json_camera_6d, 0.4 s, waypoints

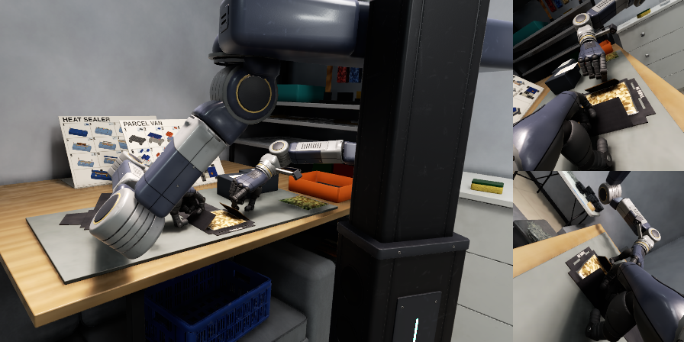R -50 124 1072, -38 92 11, -54 -13 -83, 22, tips 16 21 107, 17 72 108, 6 43 74, -10 40 66, -21 39 59. L -176 139 979, 30 91 27, -57 40 -72, 22, tips 17 -21 107, 16 -73 108, 6 -44 74, -10 -40 66, -21 -39 59. Base. Camera 363, 4 -98 -20
{"right": {"position": [-0.050, 0.124, 1.072], "rotation": [0.747, 0.376, -0.548, -0.545, -0.128, -0.829], "gripper": 0.022, "thumb": [0.016, 0.021, 0.107], "index": [0.017, 0.072, 0.108], "middle": [0.006, 0.043, 0.074], "ring": [-0.010, 0.040, 0.066], "little": [-0.021, 0.039, 0.059]}, "left": {"position": [-0.176, 0.139, 0.979], "rotation": [0.764, -0.066, -0.642, -0.570, 0.399, -0.719], "gripper": 0.022, "thumb": [0.017, -0.021, 0.107], "index": [0.016, -0.073, 0.108], "middle": [0.006, -0.044, 0.074], "ring": [-0.010, -0.040, 0.066], "little": [-0.021, -0.039, 0.059]}, "base": [0.000, 0.000, 0.000]}

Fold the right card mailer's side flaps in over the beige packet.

{"right": {"position": [-0.064, 0.144, 1.064], "rotation": [0.747, 0.373, -0.551, -0.569, -0.072, -0.819], "gripper": 0.022, "thumb": [0.016, 0.021, 0.107], "index": [0.016, 0.073, 0.108], "middle": [0.006, 0.043, 0.075], "ring": [-0.010, 0.040, 0.066], "little": [-0.021, 0.039, 0.060]}, "left": {"position": [-0.163, 0.155, 0.995], "rotation": [0.764, -0.073, -0.641, -0.584, 0.345, -0.735], "gripper": 0.022, "thumb": [0.017, -0.021, 0.107], "index": [0.017, -0.073, 0.107], "middle": [0.006, -0.043, 0.074], "ring": [-0.010, -0.040, 0.066], "little": [-0.021, -0.039, 0.060]}, "base": [0.000, 0.000, 0.000]}
